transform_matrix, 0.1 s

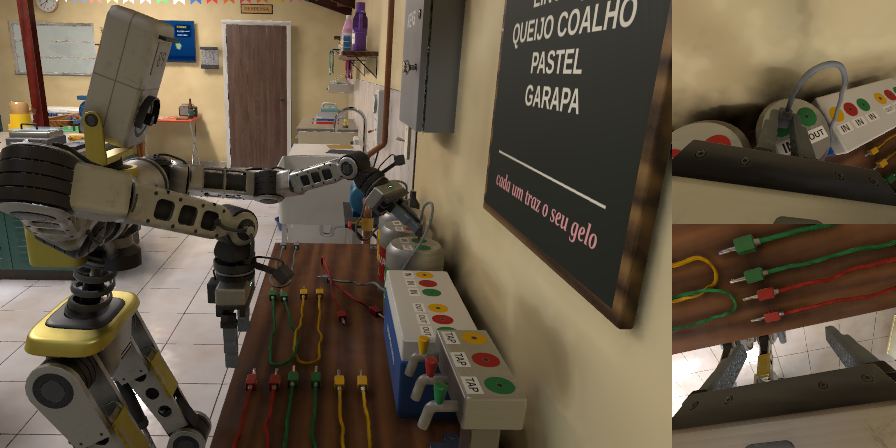R 342 -290 103, 0 0 -100, 0 -100 0, 110. L 698 50 215, 69 -43 -58, -53 -85 1, 17. Base. Camera 489 -1087 553, 2 96 -28, 100 -1 2
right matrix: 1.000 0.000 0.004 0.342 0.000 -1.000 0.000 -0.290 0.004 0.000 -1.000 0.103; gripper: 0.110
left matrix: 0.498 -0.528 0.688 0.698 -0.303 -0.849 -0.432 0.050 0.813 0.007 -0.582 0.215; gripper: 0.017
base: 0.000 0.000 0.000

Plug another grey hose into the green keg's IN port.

right matrix: 1.000 0.000 0.000 0.344 0.000 -1.000 0.000 -0.291 0.000 0.000 -1.000 0.102
left matrix: 0.547 -0.527 0.650 0.700 -0.327 -0.850 -0.413 0.051 0.770 0.013 -0.637 0.179; gripper: 0.000
